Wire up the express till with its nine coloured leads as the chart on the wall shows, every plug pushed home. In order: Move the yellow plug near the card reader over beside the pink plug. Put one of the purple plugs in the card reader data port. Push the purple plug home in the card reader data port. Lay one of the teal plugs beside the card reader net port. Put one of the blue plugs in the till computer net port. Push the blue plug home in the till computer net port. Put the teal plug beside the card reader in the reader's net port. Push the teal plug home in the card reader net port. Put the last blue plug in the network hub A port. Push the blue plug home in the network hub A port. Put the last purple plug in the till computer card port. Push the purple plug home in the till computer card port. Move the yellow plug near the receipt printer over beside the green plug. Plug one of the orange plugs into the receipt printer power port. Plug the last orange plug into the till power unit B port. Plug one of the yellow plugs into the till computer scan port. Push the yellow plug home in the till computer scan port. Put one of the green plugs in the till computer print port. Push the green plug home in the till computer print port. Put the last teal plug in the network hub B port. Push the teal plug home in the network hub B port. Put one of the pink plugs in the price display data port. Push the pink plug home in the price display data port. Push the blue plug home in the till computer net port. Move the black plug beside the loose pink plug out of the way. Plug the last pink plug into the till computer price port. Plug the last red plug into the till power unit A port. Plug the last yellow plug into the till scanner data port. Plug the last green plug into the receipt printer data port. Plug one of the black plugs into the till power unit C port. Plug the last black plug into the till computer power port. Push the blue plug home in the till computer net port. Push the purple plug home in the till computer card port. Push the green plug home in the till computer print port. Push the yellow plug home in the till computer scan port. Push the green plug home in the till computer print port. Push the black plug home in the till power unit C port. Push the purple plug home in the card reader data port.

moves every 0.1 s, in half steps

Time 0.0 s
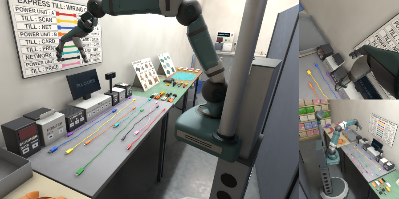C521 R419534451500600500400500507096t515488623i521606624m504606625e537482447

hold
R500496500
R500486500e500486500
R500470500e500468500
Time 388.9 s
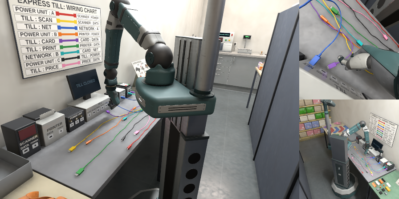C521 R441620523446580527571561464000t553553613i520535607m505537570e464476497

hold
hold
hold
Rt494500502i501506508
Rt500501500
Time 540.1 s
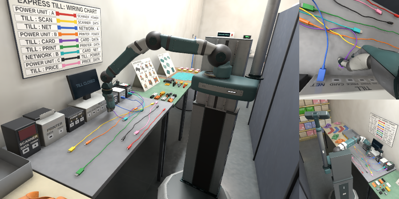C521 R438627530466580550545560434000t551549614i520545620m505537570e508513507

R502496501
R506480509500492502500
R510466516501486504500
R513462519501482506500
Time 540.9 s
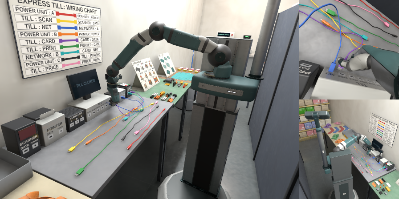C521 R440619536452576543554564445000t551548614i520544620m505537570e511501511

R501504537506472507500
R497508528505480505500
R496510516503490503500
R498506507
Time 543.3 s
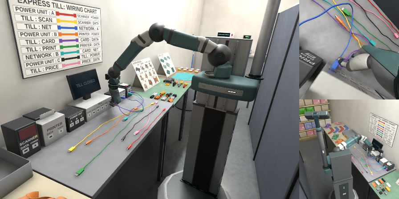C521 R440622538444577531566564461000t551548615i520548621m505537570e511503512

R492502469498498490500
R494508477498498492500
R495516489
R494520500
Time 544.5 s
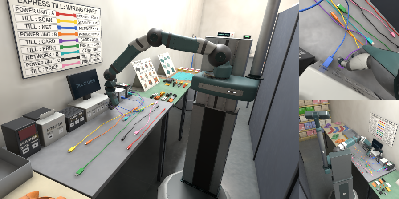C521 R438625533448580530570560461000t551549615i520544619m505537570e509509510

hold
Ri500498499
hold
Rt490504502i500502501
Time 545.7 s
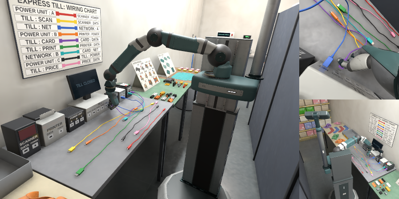C521 R438625533448580530570560461000t550546616i520542617m505537570e509509510

hold
hold
R498500500501506504500
R494500501501508506500
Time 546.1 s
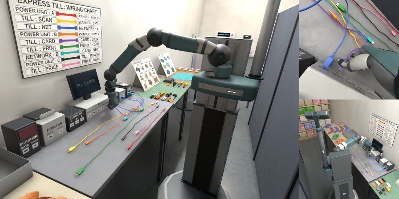C521 R437625533447579531568561459000t550546616i520542616m505537570e509509510

R492498502501508506500
R493498504501508506500
R495500503
R495500503
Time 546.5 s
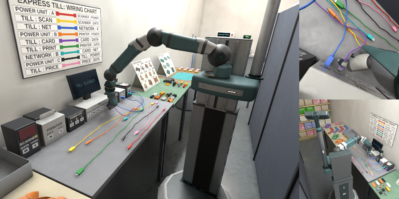C521 R436625534446577534564564457000t550546616i520542616m505537570e509509510

R494500501
hold
hold
hold
R496500501
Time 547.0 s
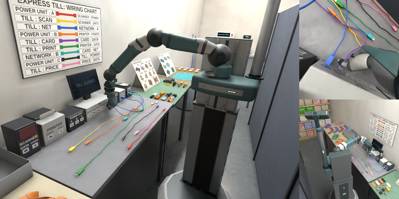C521 R435625534446577534564564457000t550546616i520542616m505537570e509509510

hold
hold
R499500502
R497500503
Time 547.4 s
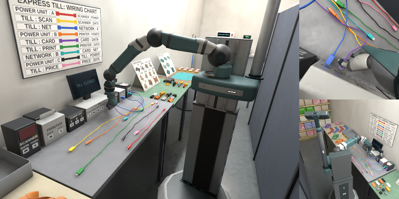C521 R435625534446577534564564457000t550546616i520542616m505537570e509510510

hold
R496500501
hold
hold
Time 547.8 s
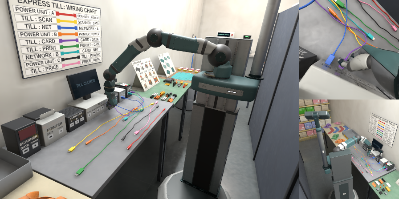C521 R435625534446577534564564457000t550547616i520542616m505537570e509510510

Rt495504500i500502502
Rt495505500
Ri500502502
Ri501502502
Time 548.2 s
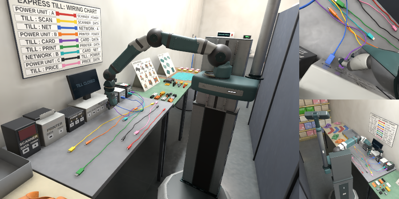C521 R435625534446577534564564457000t550549615i520545619m505537570e509510510

Rt495502501i501501501
Rt495499502i501499500
hold
hold
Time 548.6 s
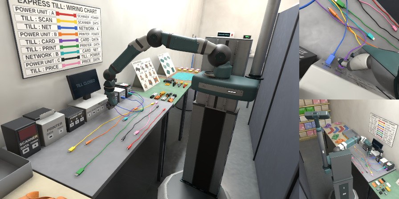C521 R435625534446577534564564457000t551547616i521545619m505537570e509510510

hold
Rt488505501i499498498
Ri499497497
Ri499496497
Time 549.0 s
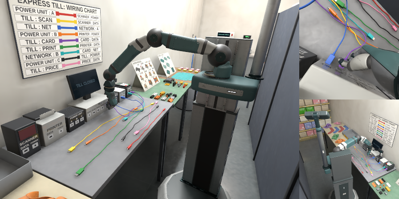C521 R435625534446577534564564457000t550548616i521545618m505537570e509510510

Ri499495497
Rt490503501
Rt491501502i500494498
hold
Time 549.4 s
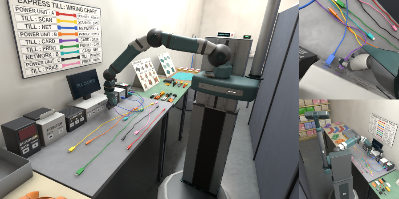C521 R435625534446577534564564457000t550548616i521544618m505537570e509510510

Rt489496505i501501501
Rt483500505
Rt481504504i500503501
Rt482506503i500503501
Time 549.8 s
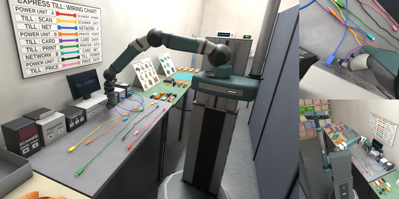C521 R435625534446577534564564457000t550546617i521544619m505537570e509510510

Rt483507502i499502501
Rt484505502
hold
hold
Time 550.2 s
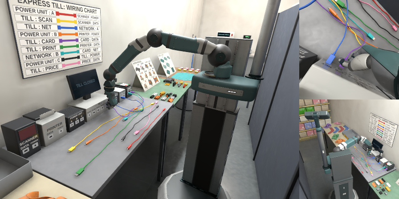C521 R435625534446577534564564457000t548549616i520547620m505537570e509510510

hold
hold
R498502500
hold
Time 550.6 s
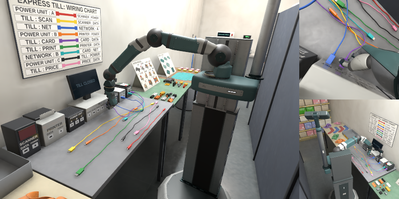C521 R435625535446577534564564457000t547550616i520548620m505537570e509510510

R498500500
R496500501
hold
hold
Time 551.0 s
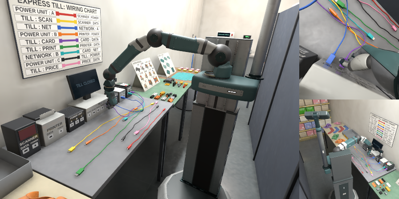C521 R435624535446577534564564457000t547550616i520549621m505537570e509510510

R496502501
hold
R494500501
hold
hold
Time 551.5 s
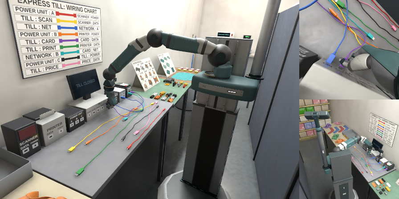C521 R434624535446577534564564457000t547551616i520549621m505537570e509510510

R494502501
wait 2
Rt490493505i501495500
Rt488490506i501493499
Rt487487507
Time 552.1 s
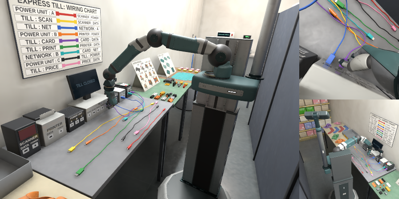C521 R435624534447577534564563457000t548546617i521547622m505537570e509510510

Rt485488507i500493498
Rt485493505
Rt486501503i500496497
hold
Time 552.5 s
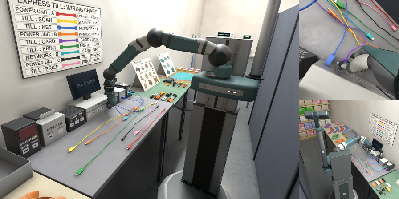C521 R435624534447577534564563456000t546539620i521546621m505537570e509510510

hold
hold
hold
hold
hold
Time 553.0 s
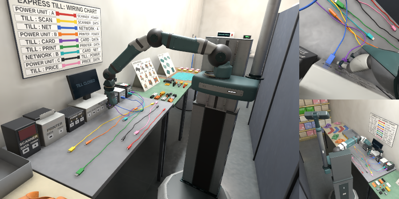C521 R435624534447577534564563456000t547540620i522547621m505537570e509510510

hold
R493504504
hold
R492506502
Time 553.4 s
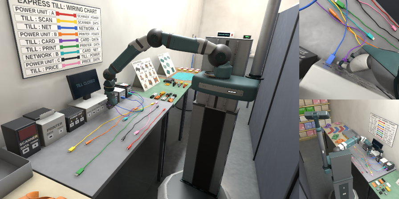C521 R435625535447577534564563456000t547539620i522547621m505537570e509510510

R492506502
R492506502
hold
hold
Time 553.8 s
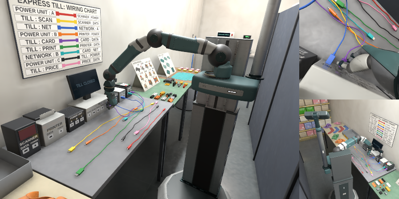C521 R435625535446577534564564456000t547539620i522547621m505537570e509510510

Ri498495496
hold
Ri499493495
Ri500491494
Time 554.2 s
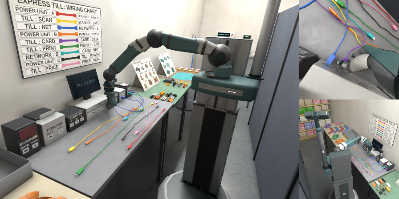C521 R435625535446577534564564456000t546541620i520546619m505537570e509511510

Rt486501503i500489493
Ri499488492
hold
hold
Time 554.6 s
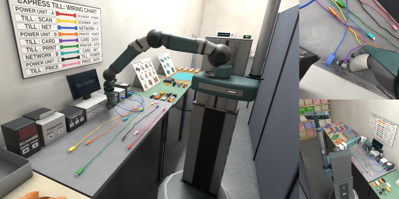C521 R435626534447577534564563456000t547539620i520544618m505537570e509511510

hold
hold
hold
R493498504
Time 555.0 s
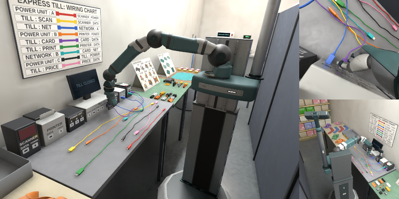C521 R435626534447577534564563456000t548539620i520542617m505537570e509511510

R493498506
hold
hold
R493498506
hold
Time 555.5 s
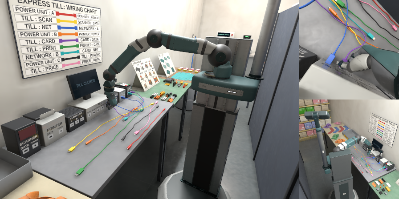C521 R435625534447577534564563457000t548540620i520542617m505537570e509511510

R491498506
R491500504
hold
hold
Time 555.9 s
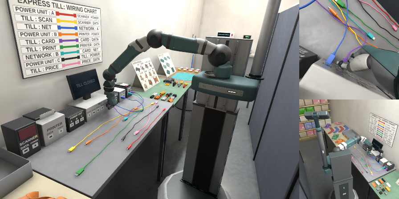C521 R434625535447577534564563457000t548540620i520540615m505537570e509511510

R491500504
hold
hold
hold
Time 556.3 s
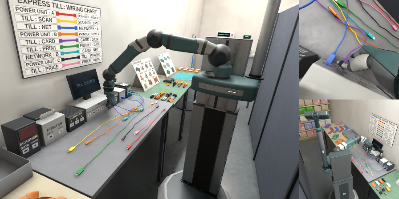C521 R434625535446577534564563457000t548541620i520539614m505537570e509511510

hold
hold
R491502504
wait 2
R491502504
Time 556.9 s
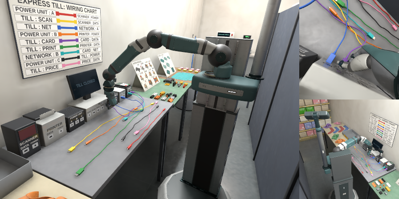C521 R434625535446577534564563456000t548542620i520538614m505537570e509511510

hold
R491502504
hold
R491500504
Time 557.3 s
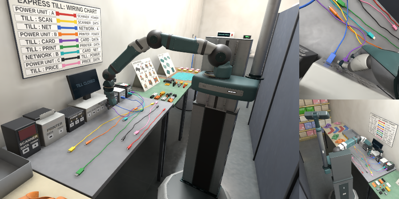C521 R434625535447577534564563456000t547543619i520537613m505537570e508512510

hold
hold
hold
hold
R490500502
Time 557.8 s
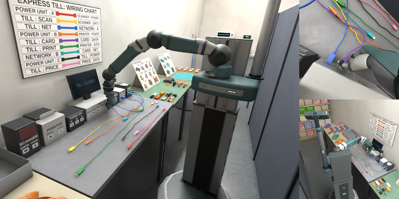C521 R434625535447577534564563456000t547543619i520537613m505537570e508512510

hold
R492498502
R492498502
R493500498i501508506
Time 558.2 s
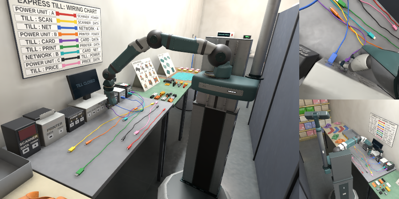C521 R434625536447577534564563456000t542546620i519534611m505537570e509512510

Rt489496504
R492502494
Ri501511506
R492502494i500513507
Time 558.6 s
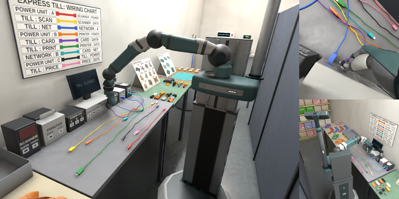C521 R434625535446577534564564456000t540547620i520541617m505537570e509511510

Rt490495503
R494502500i499512506
Ri500510505
Ri501508503
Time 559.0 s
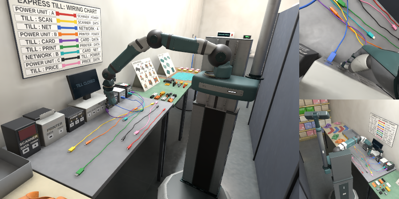C521 R433624535446577534564564457000t535546621i520550621m505537570e509511510

Ri501494496
Ri500490495
R504496499t498499501
R513494495500502500500
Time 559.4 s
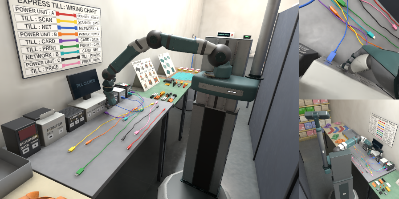C521 R433625535446577534564564457000t532542623i520546619m505537570e508512510

R519490485500504500500
R515488476500512498500
R504488466497524497500
R495490456497536497500
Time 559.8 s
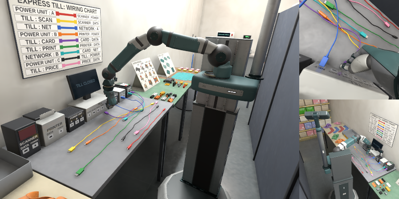C521 R436622530450578538560563450000t531541623i520546619m505537570e509507507

R487488450497544497500
R488486451499542494500
R490490461499534496500
R495494479500518498500
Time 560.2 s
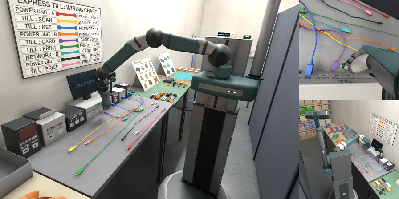C521 R433620520467580551543560433000t531541623i520546619m505537570e507510502

hold
hold
Rt497501500i500500501
Rt508511494
Rt513511493i500499500
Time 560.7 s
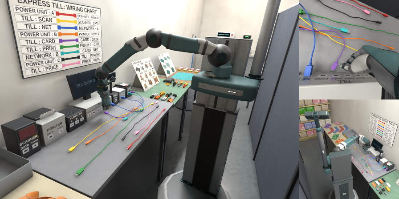C521 R434620520467580551543560433000t532542623i520547620m505537570e507510501

hold
Rt510505495
Rt508502497
Rt508501497
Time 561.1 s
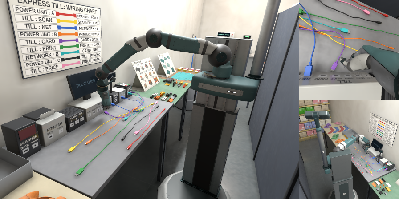C521 R434620520467580551543560433000t547552616i520545620m505537570e507510501

Rt507501498
hold
hold
R496512509500494500500t501500499
